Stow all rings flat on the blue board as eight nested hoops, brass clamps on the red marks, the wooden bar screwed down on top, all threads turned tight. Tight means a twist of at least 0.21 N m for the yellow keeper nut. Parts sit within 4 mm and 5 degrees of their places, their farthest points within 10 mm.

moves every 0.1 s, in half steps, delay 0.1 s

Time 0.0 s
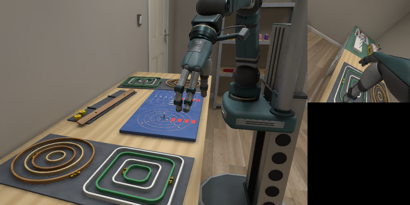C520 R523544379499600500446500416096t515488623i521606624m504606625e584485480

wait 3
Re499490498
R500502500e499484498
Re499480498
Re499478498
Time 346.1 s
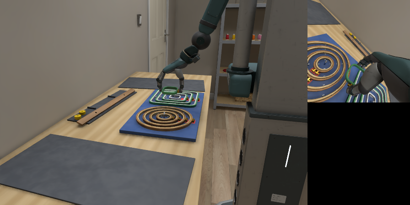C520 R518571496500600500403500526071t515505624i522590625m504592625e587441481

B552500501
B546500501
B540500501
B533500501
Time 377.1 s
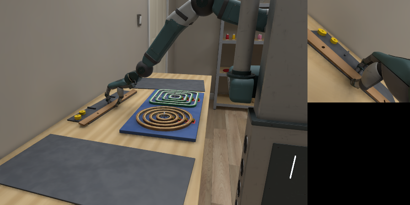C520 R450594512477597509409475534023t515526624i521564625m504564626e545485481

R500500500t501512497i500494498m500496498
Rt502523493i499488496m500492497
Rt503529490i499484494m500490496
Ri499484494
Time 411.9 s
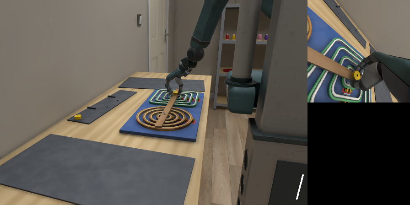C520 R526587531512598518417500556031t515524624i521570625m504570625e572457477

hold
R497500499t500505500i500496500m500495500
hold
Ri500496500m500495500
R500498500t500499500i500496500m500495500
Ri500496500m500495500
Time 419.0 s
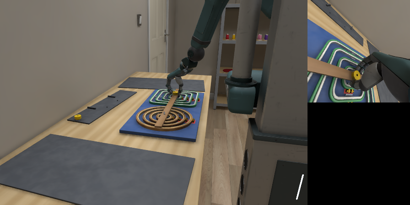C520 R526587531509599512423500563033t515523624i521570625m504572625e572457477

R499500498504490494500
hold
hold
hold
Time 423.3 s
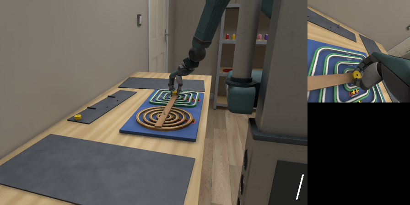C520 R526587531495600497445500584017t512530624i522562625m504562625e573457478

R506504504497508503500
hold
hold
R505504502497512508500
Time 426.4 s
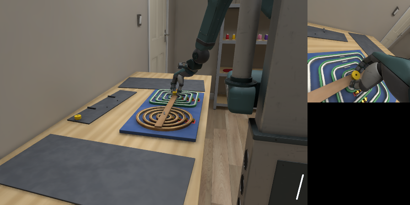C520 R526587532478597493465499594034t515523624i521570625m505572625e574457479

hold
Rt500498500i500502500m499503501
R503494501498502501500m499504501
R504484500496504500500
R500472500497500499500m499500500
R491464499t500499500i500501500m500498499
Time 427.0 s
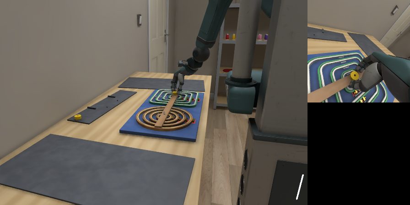C520 R527584532478597492467500594037t515522624i521572625m504576626e575456478

R469472497502492499500
R445484496501486497500
R419494491502480495500
R402496486502476495500
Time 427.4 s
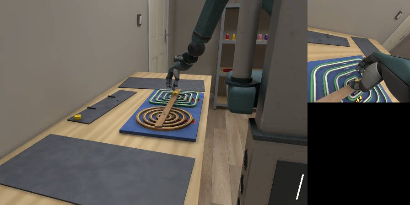C520 R519579531480598491460500591037t515521624i521573625m504574625e575454475

R396496480505474496500
R394494475505474496500
R393494468505474496500
R394494464505474496500
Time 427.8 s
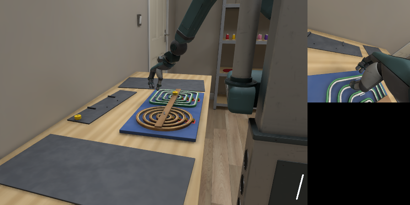C520 R497578527486599491443499582037t515521624i521573625m504574625e566458473

R397496461503474497500
R399496455503476497500
R400496453504476499500
R403496450506476498500
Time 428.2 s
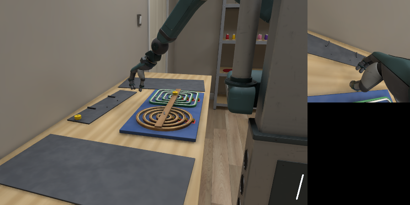C520 R475578518491599491428500570037t515521624i521573625m504574625e557464469

R406496444506476498500
R407496442504476499500
R410496438504478499500
R413496435504478499500
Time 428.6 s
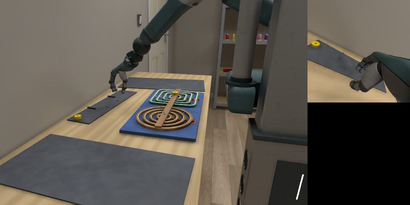C520 R455577506495600494417499556037t515521624i521573625m504574625e548471465

R414494433506478498500
R414494428506478498500
R419496424504478499500
R423498423504478499500
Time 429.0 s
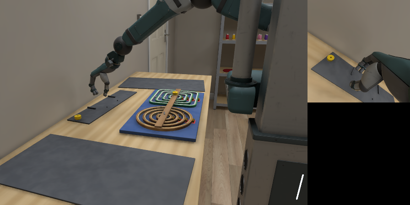C520 R439576494498600496410500543037t515521624i521573625m504574625e539480459

R425496422504478499500
R430496424504480499500
R446496439504484500500
R464498458503490501500
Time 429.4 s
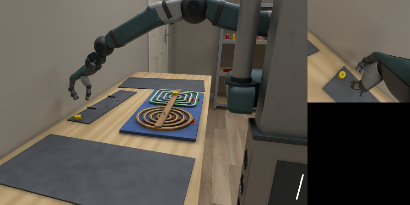C520 R422575476500600499404500526037t515521624i521573625m504574625e532491452

R482498477
R494500490500498500500
hold
hold
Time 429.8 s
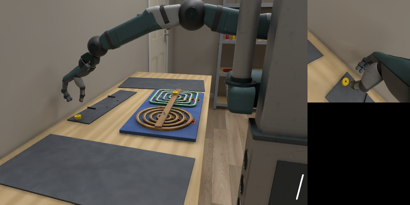C520 R419575472500600500403500523037t515521624i521573625m504574625e530496450

hold
R500512500
R500528500
R498552501
R498566501
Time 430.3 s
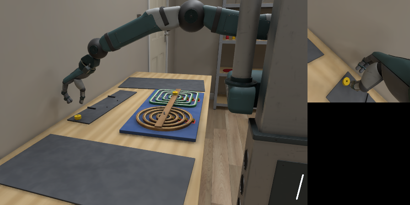C520 R419577472500600500403500523037t515521624i521573625m504574625e530498450

R500562500
R500548500
R500534500
R501524502
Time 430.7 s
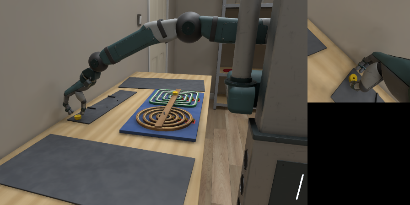C520 R418590472500600500403500523037t515521624i521573625m504574625e528507450

R501510502
R502504499
hold
Rt500504500i500495500m500495500
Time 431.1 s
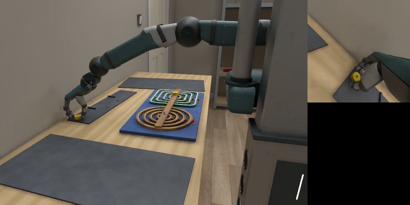C520 R419594472500600500403500523037t515521624i521573625m504574625e528510450

R500498500
Ri500495500m500495500
Rt500503500i500495500m500495500
Rt500503500i500495500m500495500
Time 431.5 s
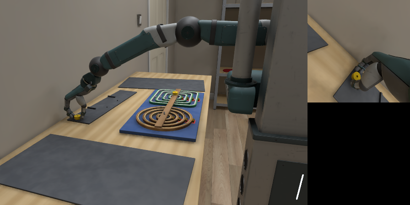C520 R419594472500600500403500523029t515524624i521568625m504569625e528510450

Ri500495500m500495500
Rt500503500i500495500m500495500
Rt500499500i500499500m500498500
Rt501504499i500497499
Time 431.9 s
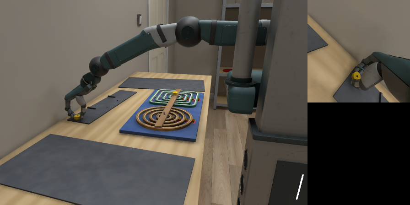C520 R419594472500600500403500523023t515525624i521563626m504563626e528510450

Rt501510498i500495498m500499499
Rt501514496i500492497m500497498
Rt501513497
R500498500i499491497m500496498
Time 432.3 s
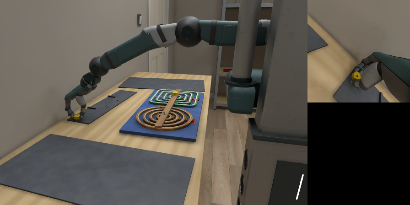C520 R419594472500600500403500523021t515527624i521562625m504563625e528510450

R500486500t500508499i499494499m500497499
R500472500
R500456500
R503448501m501497499
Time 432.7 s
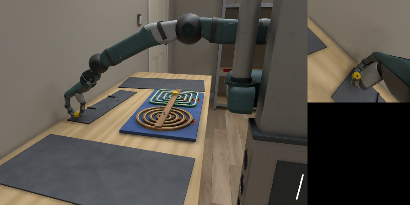C520 R418590472500600500403500523021t515527624i521562626m503563625e528508450

R513454501500502500500
R526468501
R550482502500502500500
R574492503500504500500
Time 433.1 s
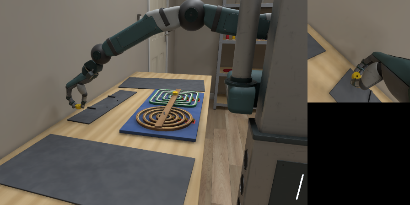C520 R422582472500600500403500524021t515527624i521562626m504563625e530497450

R593494503500504500500
R602496503499504498500
R606496502499504498500t501510497i499493497
R605498500499504498500t501511497i499492497m500496499
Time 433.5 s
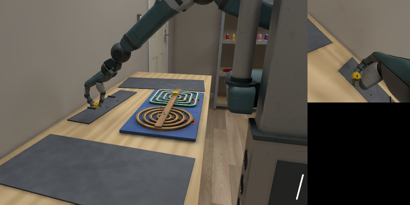C520 R442580473499600500404499527021t515527624i521562626m504563625e538477450

R606498497499504498500t501513497
R606498496499506498500
R605498494
R604496492499504498500
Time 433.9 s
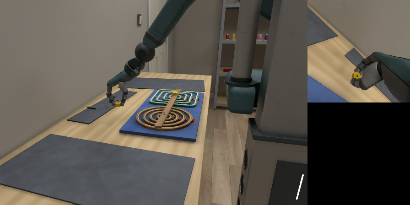C520 R465580472499600500405499531020t515528624i521562625m504563625e548462450

R604498492499506498500
R603498490499506498500
R603498488499504498500
R602496486499504498500
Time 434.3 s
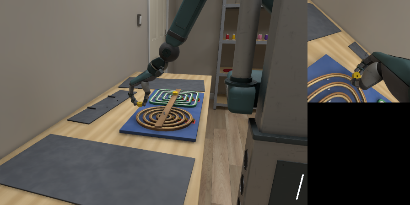C520 R484579471499600500406499534020t515528624i521562625m504563625e558452449

R596498487499504498500
R585498486499504498500
R563498491499504498500
R539498496
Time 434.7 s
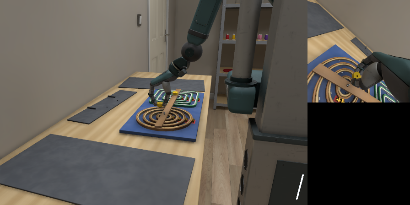C520 R506578468499600500407499537020t515528624i521562625m504563625e567446448

R518500497t500510497i500493498
Rt500508498i500494499m501497499
hold
hold
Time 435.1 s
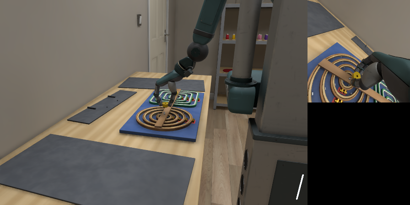C520 R510578467500600500407500538020t515527624i522562626m504563625e569444447

Ri499494498
hold
hold
R498510501
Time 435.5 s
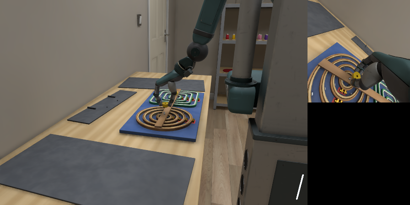C520 R510578467500600500407500538021t515527624i521562626m504563625e569444447

R496520500
R494524500
R496520500
R499516498500498500500
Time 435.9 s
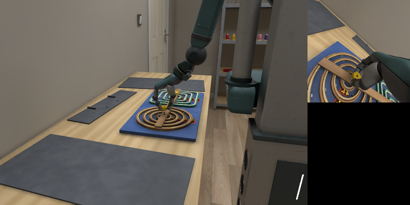C520 R509582467500600500407500538021t515527624i521562626m504563625e566447448

R500514500
R500514500
R500512500
R500506500500500500500
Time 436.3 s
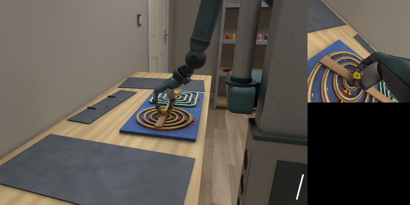C520 R509585467500600500407500537021t515527624i521562626m504563625e563449449

R501502502
Rt500511497i500493498
Rt500513497m500496499
Ri499492498
hold
Rm500496498
Ri499492497
R500500500
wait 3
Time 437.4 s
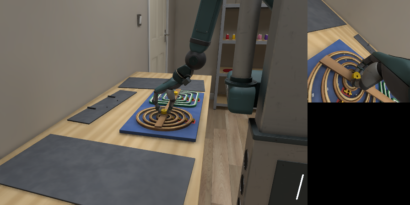C520 R509586467500600500407500537020t515527624i521562625m504563625e562449450

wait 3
R500500500
Ri500493498
Rt500506499i500497499m500498500
R501502502t500499500i500501500m500501500
R508502514500504500500t500498500i500503500m500502500
R516504535499510498500t500496500i500504500m500504500
R510502537499510498500t500494500i499507500m500507500
R490500525t500497500i499508500
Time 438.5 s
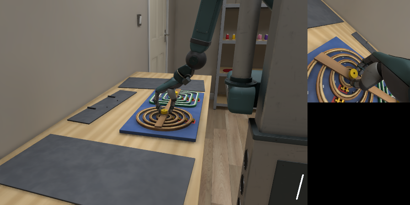C520 R510586471501600500409501541027t515524624i521566625m504566625e563449451

R473500487500494500500i500505500
R465502443500482500500t500501500i500501500
R487500432501482502500m500501500
R520498452501490502500t505506500i500499500
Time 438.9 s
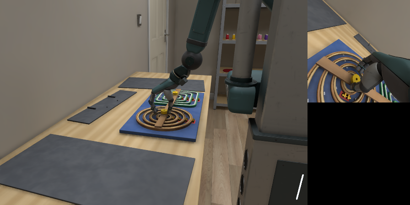C520 R506586466501600500406501535039t512517625i521572625m504571625e561450450

R542500499500504500500
R544500552500518500500t501501500
R519500566500520500500
R483502550
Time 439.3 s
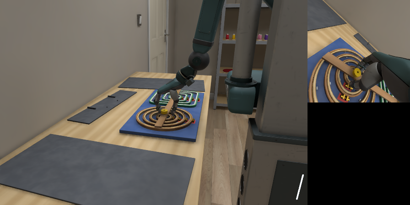C520 R512586469500600500408500540036t515522625i522575626m504573625e563449450

R458500503500496500500
R456500448499482498500
R485498433500482500500
R520498452501490502500
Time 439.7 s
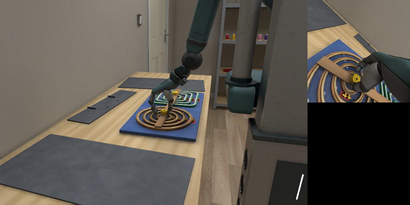C520 R506586466501600500406501535039t512518625i521571626m504572625e561450450

R543500500500504500500
R544500554500518500500
R517502566500520500500
R482502548
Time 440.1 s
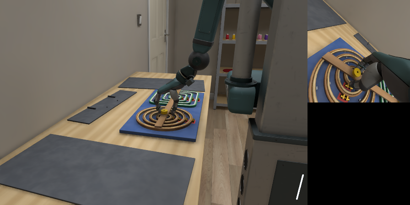C520 R512586467500600500407500538037t515522625i522574626m504574626e563449450

R460500501500496500500
R456500448500482500500
R484498436500482500500
R519498454
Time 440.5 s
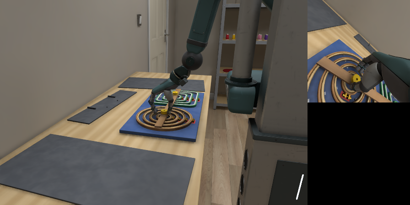C520 R506586465501600500406501534039t513518625i521571626m504572625e561450450

R543500500500504500500
R545500551500518500500
R519502566500518500500
R483502550
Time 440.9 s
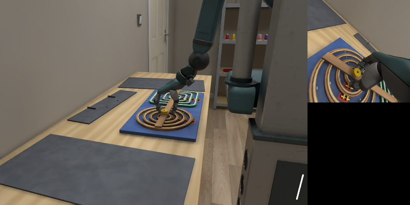C520 R512586469500600500408500540037t515522625i522575626m504573625e563449450

R458500503500496500500
R456500448500484500500
R485500433500482500500
R520498452
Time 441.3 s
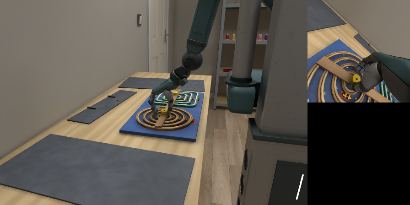C520 R506587468501600500407501537039t511517625i521571626m504572625e561451450

R543500500500504500500
R544500554500518500500
R517502566500518500500
R482502548m500497500
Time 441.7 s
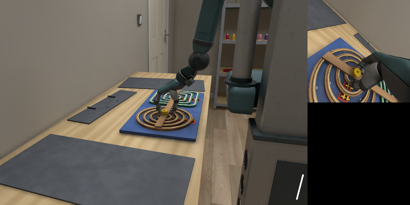C520 R512586469500600500408500540037t515522625i522575626m504573625e563449450

R460500501500496500500m500499500
R456500448500484500500
R484498436500482500500
R520498452
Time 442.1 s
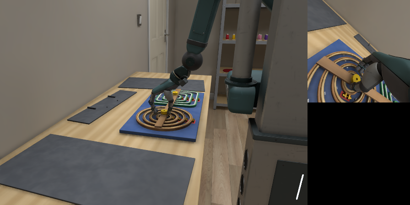C520 R506587468501600500407501536039t511517625i521571626m504571625e561451450

R543500500500504500500
R546500553500518500500
R517502566500520500500
R482502548
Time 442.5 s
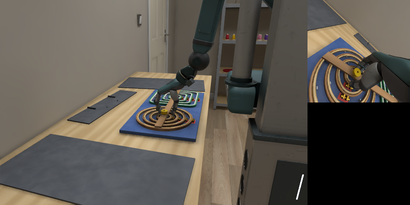C520 R512587469500600500408500540037t515522625i522575626m504573626e563449450

R458500503500496500500
R457500450500482500500
R485498433500482500500
R520498452t505506500
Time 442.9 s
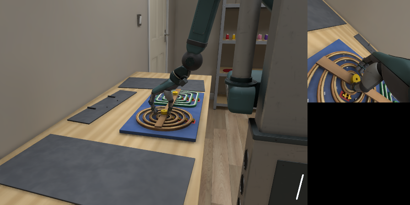C520 R506587468501600500407501536040t511517625i521571626m504572625e561451450

R543500500500504500500
R544500554500518500500
R519502566500518500500
R482502548m500497499
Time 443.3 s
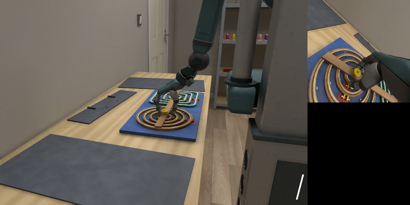C520 R512586467500600500407500538037t515523625i522574626m504574626e563449450

R458500501500496500500
R457500450500484500500
R485498435500482500500t501500500
R520498452t505506499
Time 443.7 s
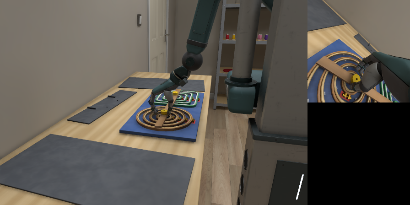C520 R506587468501600500407501537039t510517625i521571626m504571625e561451450

R542500499500504500500
R544500552500518500500
R517502566500518500500
R483502550t500499500
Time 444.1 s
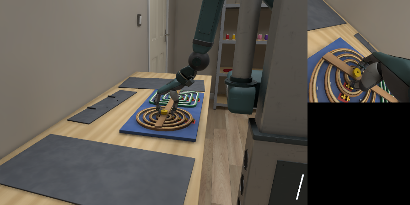C520 R512587469500600500408500540036t515523624i522575626m504573625e563449450

R460500503500496500500
R456500448500484500500
R483498434500482500500
R520498452t505506500
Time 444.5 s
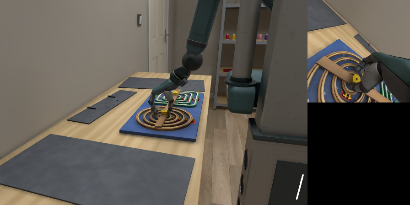C520 R505587466501600500406501535039t512517624i521571626m504571625e561451450

R543500500500504500500
R546500553500518500500
R534502560500520500500
R519502533
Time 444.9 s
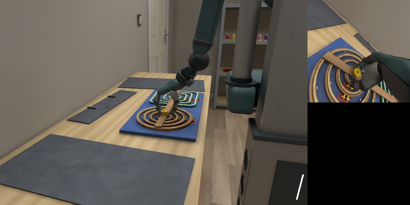C520 R513587469500600500408500540036t515523624i522576626m504573625e563449450

Rt500499500i500495499
hold
hold
hold
